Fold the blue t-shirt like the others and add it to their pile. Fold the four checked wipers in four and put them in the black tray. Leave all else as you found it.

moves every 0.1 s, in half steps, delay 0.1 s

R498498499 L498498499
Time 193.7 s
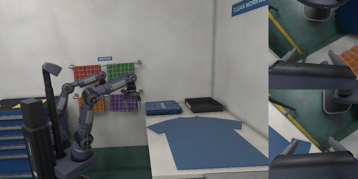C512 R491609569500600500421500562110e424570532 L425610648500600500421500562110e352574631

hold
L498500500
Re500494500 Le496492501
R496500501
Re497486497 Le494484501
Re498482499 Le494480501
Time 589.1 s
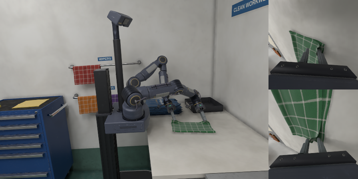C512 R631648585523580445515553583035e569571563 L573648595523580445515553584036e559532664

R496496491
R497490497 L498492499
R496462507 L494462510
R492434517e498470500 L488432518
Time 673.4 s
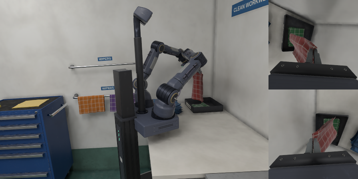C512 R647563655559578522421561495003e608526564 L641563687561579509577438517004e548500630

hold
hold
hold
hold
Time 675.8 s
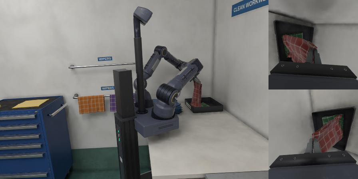C512 R649588665569571515428568509003e607538578 L648588697570572503572430503004e556509647

R545528497500500494500 L540528496500500494500
R544530495500500492500 L542528495502500493500
R542530495502500491500 L541528498502500491500
R537528499502500493500e512532505 L536528497500498492500
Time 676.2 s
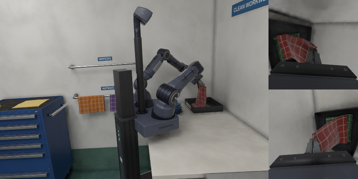C512 R660596665573567515432572510003e609544579 L659596697573568503568427503004e563517650

R537530499500500494500 L534530497500498494500
R538530496500500494500 L536530497500498494500
R536528497500500494500 L534530497500498492500
R534530497500500494500 L534530497500500492500
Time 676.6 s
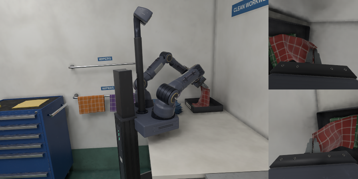C512 R668603665575564515434575510003e610550580 L667603697576565504565424504004e568524653

R534530497500500492500 L532530498500500494500
R534534495500500494500 L532532498502498493500
R532534496502500493500 L530534496502498493500
R530536496 L528536497500498494500
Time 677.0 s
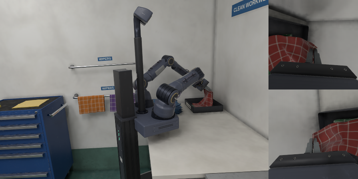C512 R676610665578560515438578510003e611556582 L674610697579561505561421504004e573532656

R526538497501498496500 L526538497
R524534496500498494500 L524534496501500496500
R514522497 L514520497501500496500
hold
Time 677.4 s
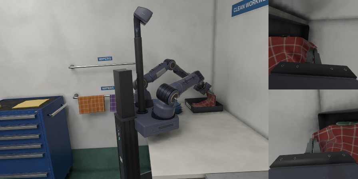C512 R681618665580558516440580510003e611561583 L679618697580559505559419504004e576540658

hold
hold
hold
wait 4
R494514500499498504500 L490514501500498502500
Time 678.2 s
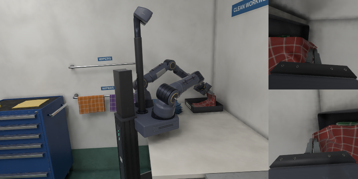C512 R681618665580558516440580510003e611561583 L679618697581559505559419504004e576540658

R488530503500496508500e504526501 L482530503500496506500
R485536504500494508500 L478536504500494508500
R480532503498494509500 L476532502500494508500
R473528499499496511500 L470528497499498511500
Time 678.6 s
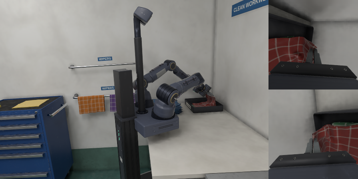C512 R679624666576562518436576507003e612565583 L676624698578563508562422506004e576541658

R468522496499498513500 L466522496499500513500
R466518494499498513500 L464520495499500513500
R461518493499498513500 L459520494499498513500
R457520493499498513500 L457520494499500513500
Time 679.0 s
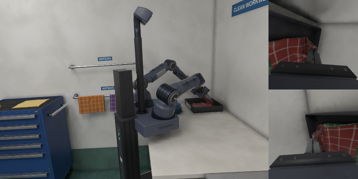C512 R673629666571568519430571506003e613565582 L670629698572569508568427507004e577540656

R459522494499498511500 L461518493499500513500
R461524493499498513500 L464520495499500513500
R463524493499498513500 L463524493499500513500
R466524494499498513500 L464526495499500513500
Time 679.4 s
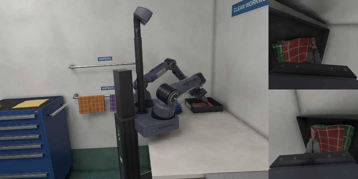C512 R665634665564574519424565504003e614564581 L662633697566575507575434508004e577538654

R466524494499496513500e507514496 L464526495499500513500
R466526494499496513500e509520494 L466526494497500513500
R467528494499498513500 L467526494499500513500
R467530494499498511500 L467530494499500511500
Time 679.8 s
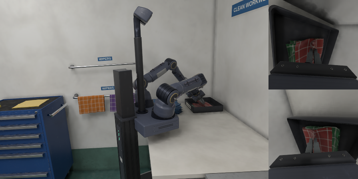C512 R657640664556580520418557502003e615567579 L653640696558582506581442509004e578539652

R472526495499498511500 L470528497499500511500
R481518497 L481518497
hold
L498498499
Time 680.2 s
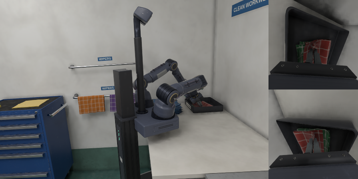C512 R652645664551584520415552501003e616568579 L649645695553585505584447509004e579540652

hold
R500496498500500500510 L500498498500500500510
R503494497500500500509 L503496497500500500508
R506494499500500500521 L506492499500500500520
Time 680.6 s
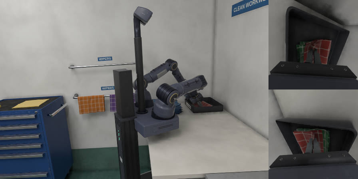C512 R652645664551584520415552500003e616568579 L649645695553585505584447509004e579540652

R508492498 L508490500
R508492498500500500527 L508492500502500500522
R510492498 L508492498
R508492498 L508492498500500500500
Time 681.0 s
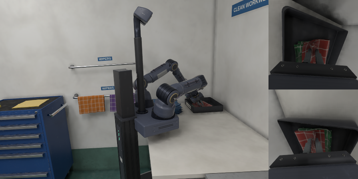C512 R654644664551584519415552500027e616568579 L651644696553585506584447509014e579540651

hold
R500492498 L500492498
R493470496 L493470498
R486444493 L484444496
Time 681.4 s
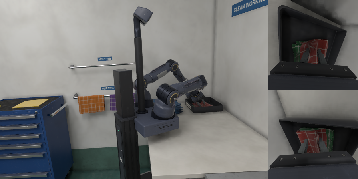C512 R655643664551584519415552501036e616567579 L652643696553585505584447509035e580541650

R481430490 L478430495e479450489
R477434489 L476432494e477452489
R476438486500500502500 L472438495e478456485
R471440483499498502500 L469440493499498502500e477458481
